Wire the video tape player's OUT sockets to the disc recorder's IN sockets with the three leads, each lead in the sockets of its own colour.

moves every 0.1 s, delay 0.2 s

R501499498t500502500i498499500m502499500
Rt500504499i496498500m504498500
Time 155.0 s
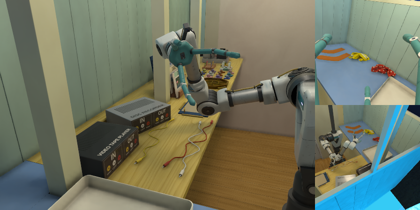C521 R528534409527508404407527476175t500404700i583548700m417548700e555598516

Rt500521505i482490505m518490505
Rt500521505i482490505m518490505
Rt500521504i482490504m518490504
Rt500521503i482489503m518489503
Rt500521502i482489502m518489502
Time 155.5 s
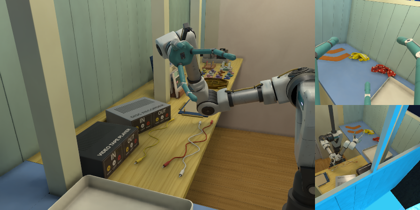C521 R528534409527508404407527476144t500423704i568539704m432539704e555598516

Rt500521501i482489501m518489501
Rt500521500i482490500m518490500
Rt500521499i485491499m515491499
Rt500520497i488493498m512493498
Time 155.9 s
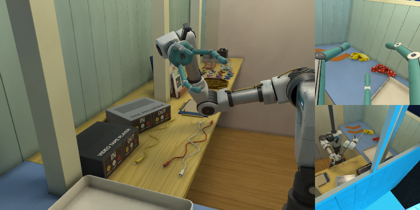C521 R528534409527508404407527476091t500449706i546526706m454526706e555598516

Rt500520497i492495498m508495498
Rt500520495i494497497m506497497
Rt500519494i494497497m506497497
Rt500519494i495497497m505497497
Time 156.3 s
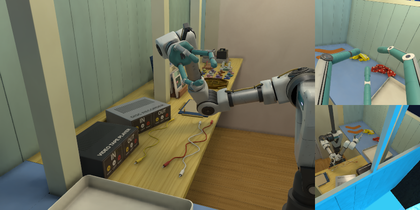C521 R528534409527508404407527476046t500477704i529516705m471516705e555598516

Rt500519493i495497497m505497497
Rt500518492
Rt500518491i498499499m502499499
R501499497t500517490
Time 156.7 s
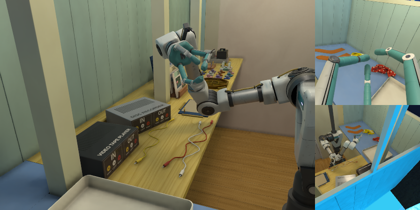C521 R528534409527508404407527476022t500503696i521512701m479512701e555598516

Rt500516489
Rt500516489
Rt500515488
Rt500514487
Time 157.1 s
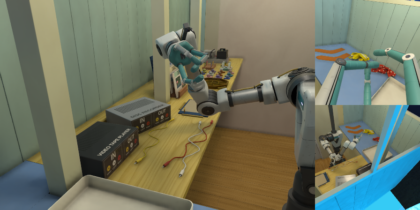C521 R528534409527508404407527476035t500527683i520511700m480511700e555598516

Rt500512488
Rt500509489
Rt500506491
R501500497500500501500t500503493
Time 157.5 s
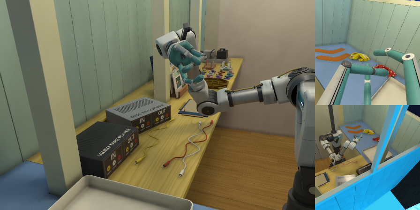C521 R528534409527508404407527476048t500546666i520511700m480511700e555598516

R499500496501501503500
R496500494501503506500
R493500492501505510500e499493504
R490501490501506514500e499491505
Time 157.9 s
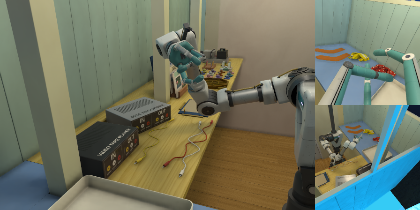C521 R528534409527508404406526476052t500552656i520511700m480511700e555597516

R486501488502508518500e499488507
R483500486503509522500e498485507
R480499485503510527500e498482508
R477498485504511532500e498480508
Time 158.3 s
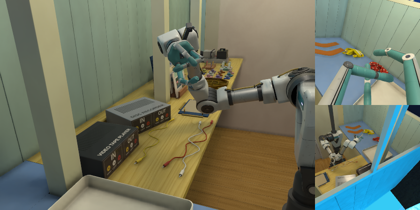C521 R524535406519513403402512483052t500552656i520511700m480511700e554594518

R475497485505511537500e499478509
R473495485507511542500e499475510
R472491486508511547500e499472511
R471487488510511552500e500470512
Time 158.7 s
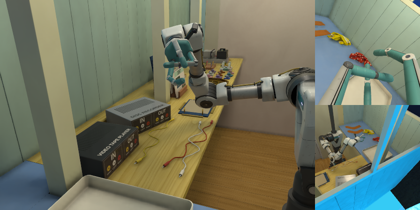C521 R515535402502520402403478493052t500552656i520511700m480511700e554587520

R472483490512510557500e501468512
R474478491515510562500e502466512
R476474492518509566500e504465514
R479471493521508568500e505464514
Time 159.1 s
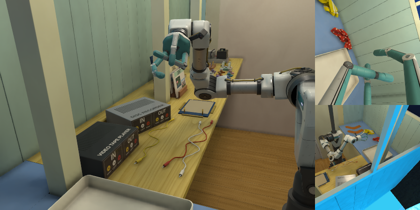C521 R506533399482524405423436499052t500552656i520511700m480511700e553580522

R482469494524507570500e506464513
R485468495527507570500e506465510
R488469496529507569500e507468510
R490471497531508567500e507469508
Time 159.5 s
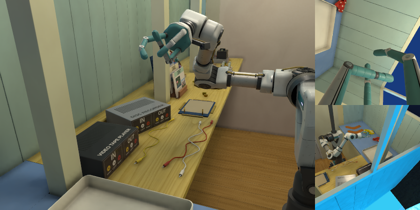C521 R497524397456520412483402486052t500552656i520511700m480511700e555568526

R490474499533509565500e507472507
R491478499534510563500e507474506
R491481500535512561500e507478506
R493484500536513559500e506480504
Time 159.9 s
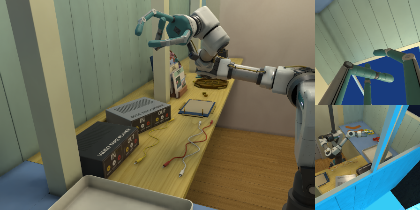C521 R491514398439508421548424456052t500552656i520511700m480511700e557558529

R496487499537513558500e506482504
R499491497539513558500e507483504
R503496494540513558500e507482504
R507501492541513557500e507482505
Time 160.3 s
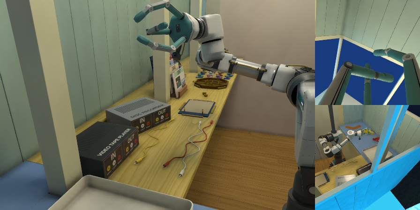C521 R488508399429492430570488430052t500552656i520511700m480511700e559550530

R512508489543512557500e508482504
R515515487544512557500e508482503
R517524486546511557500e508485505
R517532485546510556500e508485505
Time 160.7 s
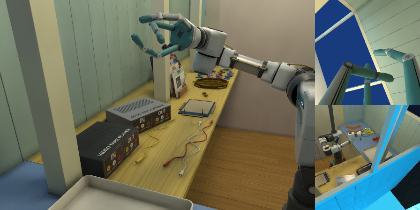C521 R489507397429477433546557432052t500552656i520511700m480511700e561544531

R518541486547509556500e509484505
R517549489548508555500e510484506
R514558493548507554500e510484505
R512565498548506553500e510486506
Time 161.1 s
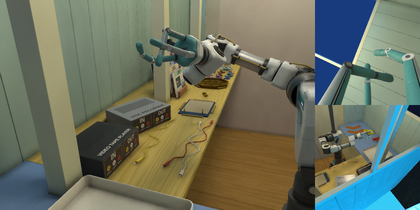C521 R495515393438469428490594468052t500552656i520511700m480511700e563538532

R508571503548504552500e510485504
R505575509548503551500e511485506
R501578516548501549500e512483505
R498580524547500547500e512484505
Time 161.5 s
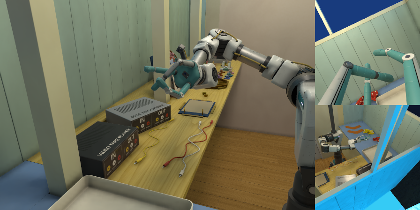C521 R499534392449475418437576516052t500552656i520511700m480511700e566533533

R495579532546499545500
R492578539545498543500
R490575545544496541500
R488571549543495539500
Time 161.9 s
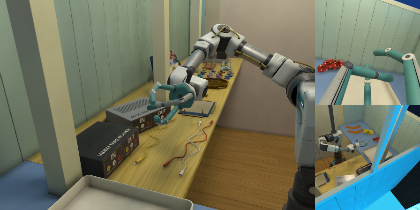C521 R499560398456493410411519542052t500552656i520511700m480511700e570528534

R486566554541494536500
R485561558540493534500e511485501
R485556560538493531500
R486549561536493529500
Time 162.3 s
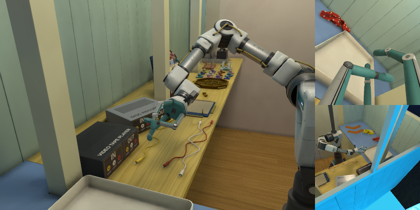C521 R495587415458518411416456531052t500552656i520511700m480511700e574523536

R486543561534492526500
R486537560532492523500
R487532558530492521500e508488499
R489527554528493518500e507492501
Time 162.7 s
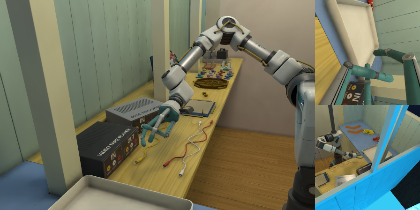C521 R491602432457534417431428506052t500552656i520511700m480511700e576521537

R490523550525493516500e507493502
R491519545522494514500
R492515540519494512500
R494511534516495510500
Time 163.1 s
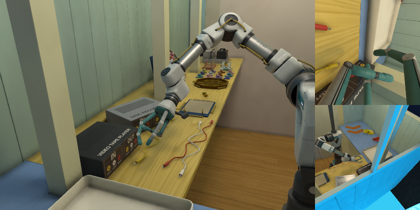C521 R486612451455549425449417477052t500552656i520511700m480511700e579518537

R495508528513496508500
R497506521511497506500
R498503515508498504500
R499501508
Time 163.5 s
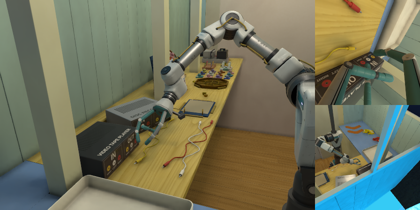C521 R484617463453556432461417459052t500552656i520511700m480511700e580516537

hold
hold
hold
hold
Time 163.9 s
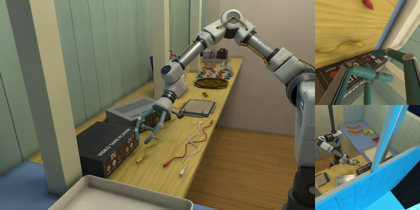C521 R483619467452559435465419453052t500552656i520511700m480511700e581515536

R499505496
R497513493
R495523489500501500500
R493529486
R493532487
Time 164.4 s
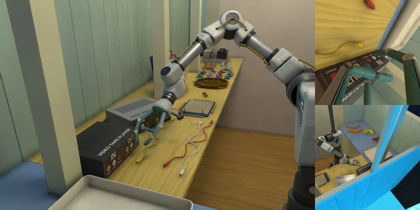C521 R482621466452559435465419453052t500552656i520511700m480511700e580516536

R494531489500501501500
R497527493
R499522496
R500516497
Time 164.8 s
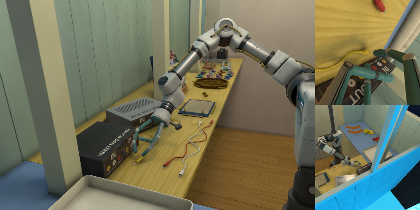C521 R480631463451559435464419453052t500552656i520511700m480511700e574523537

R501511498
hold
R501503499
hold
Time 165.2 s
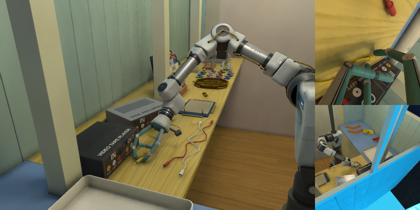C521 R480636462451558436465419453052t500552656i520511700m480511700e572529538

hold
hold
Ri490494500m510494500
Ri491495500m509495500
Ri491494500m509494500
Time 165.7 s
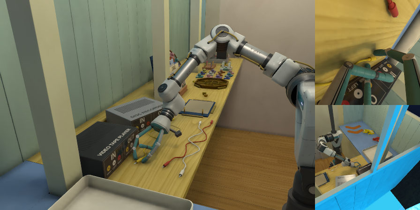C521 R480637463451558436465419453052t500552656i520511700m480511700e572530539

Ri491493499m509493499
Ri491491499m509492499
Ri491490498m509490498
Ri489488496m511488496
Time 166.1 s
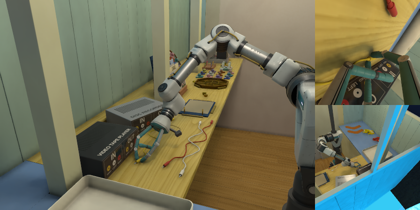C521 R480636462450558436465419454040t500552656i511508701m489508701e572530539

Ri487487493m513487493
Ri487488494m513488494
hold
hold
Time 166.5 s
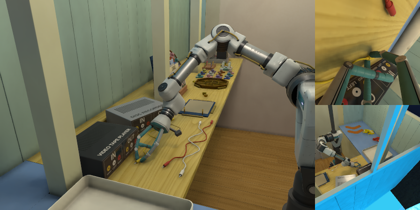C521 R480635462450558435465418454037t500552656i510505701m490505701e572530539

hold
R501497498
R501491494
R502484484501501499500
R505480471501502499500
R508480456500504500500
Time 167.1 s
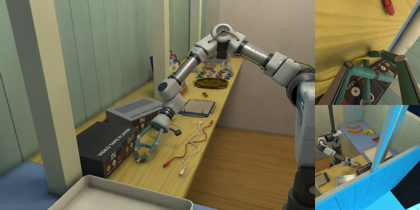C521 R479634462450558435465419454035t500552656i510498700m490498700e572528537

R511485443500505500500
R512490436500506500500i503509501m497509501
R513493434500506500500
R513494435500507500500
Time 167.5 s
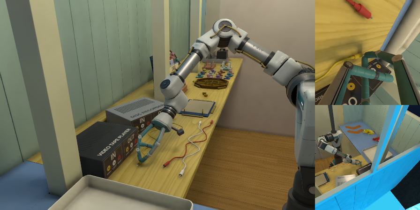C521 R481629451449558437463419455031t500552656i505495698m496495698e572524533

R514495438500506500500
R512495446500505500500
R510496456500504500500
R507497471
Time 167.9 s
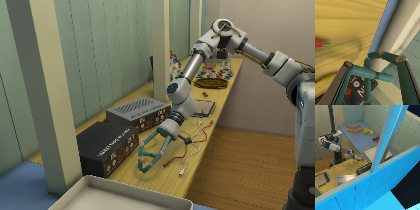C521 R485628432444559441460419457033t500552656i507504699m493504699e567524525

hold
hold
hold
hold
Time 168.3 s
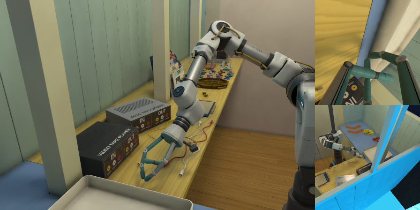C521 R487627421442559443458419459033t500552656i507504699m493504699e564525520

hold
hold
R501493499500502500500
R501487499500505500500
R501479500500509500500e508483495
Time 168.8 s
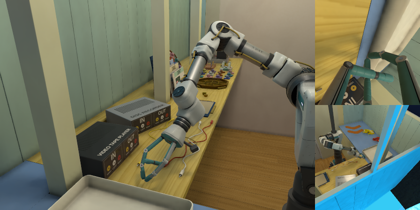C521 R487627421442559443458419459033t500552656i507504699m493504699e564525520

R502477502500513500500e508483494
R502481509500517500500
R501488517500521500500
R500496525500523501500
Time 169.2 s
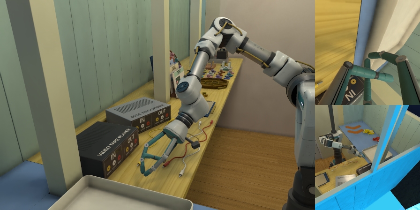C521 R487621422437558449454419463033t500552656i507504699m493504699e566522519

R499501529500524501500
R499504530500524501500
R499505530500525501500
R499505530500525501500
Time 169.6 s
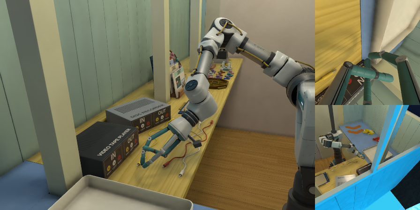C521 R486620431427558465447419475033t500552656i507504699m493504699e567522521

R499505530501525501500e493504489
R498505530501525500500
R497506529501525500500
R496506530500525500500
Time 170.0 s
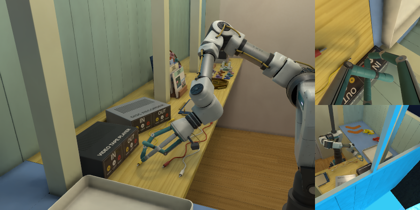C521 R485621442420558485443418490033t500552656i507504699m493504699e565525521

R496507530500525501500
R495506529500525501500
R493506528501524501500
R490508523501522500500
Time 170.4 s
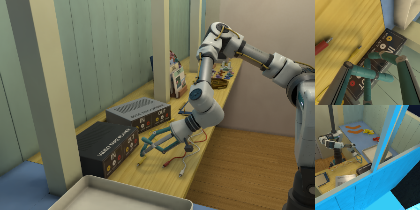C521 R483624454419557510443418507033t500552656i507504699m493504699e562527515

R486508518501520500500
R485508512500516500500
R487506507500512500500
R491504503
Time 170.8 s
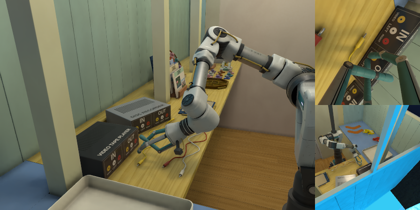C521 R480626462422557526446418518033t500552656i507504699m493504699e559530511

hold
hold
hold
hold
